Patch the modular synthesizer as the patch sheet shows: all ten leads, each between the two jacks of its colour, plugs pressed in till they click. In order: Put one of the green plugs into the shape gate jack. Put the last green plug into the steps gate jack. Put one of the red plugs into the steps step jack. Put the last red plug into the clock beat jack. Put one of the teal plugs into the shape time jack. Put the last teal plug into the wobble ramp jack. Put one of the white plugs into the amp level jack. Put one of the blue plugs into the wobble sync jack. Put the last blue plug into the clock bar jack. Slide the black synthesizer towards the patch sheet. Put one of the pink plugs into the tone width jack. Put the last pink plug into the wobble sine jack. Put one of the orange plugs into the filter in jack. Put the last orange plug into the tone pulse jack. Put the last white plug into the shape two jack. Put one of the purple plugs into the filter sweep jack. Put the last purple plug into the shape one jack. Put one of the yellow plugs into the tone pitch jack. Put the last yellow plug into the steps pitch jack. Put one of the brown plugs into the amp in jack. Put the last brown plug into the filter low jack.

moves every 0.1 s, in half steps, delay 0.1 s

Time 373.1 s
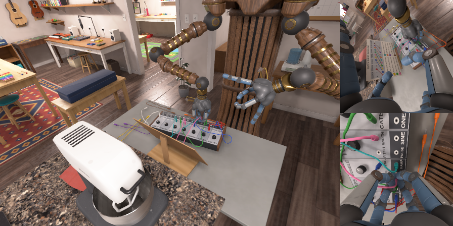C536 R537699493500600498595500530004t500488677i512500679m499512677r488500678e467601566 L572629438427557538546500589044t500532663i646500657m500468663r355500658e716625442

R501518502
R499514503
hold
R501508502
R501504502
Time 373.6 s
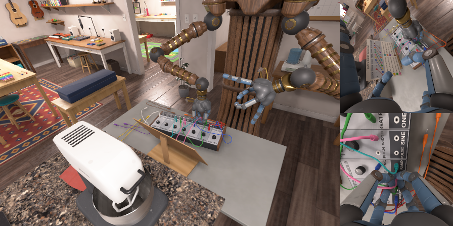C536 R537700493500600498595500530004t500488677i512500679m499512677r488500678e467602566 L572629438427557538546500589044t500532663i646500657m500468663r355500658e716625442

hold
hold
hold
R501498502
hold
hold
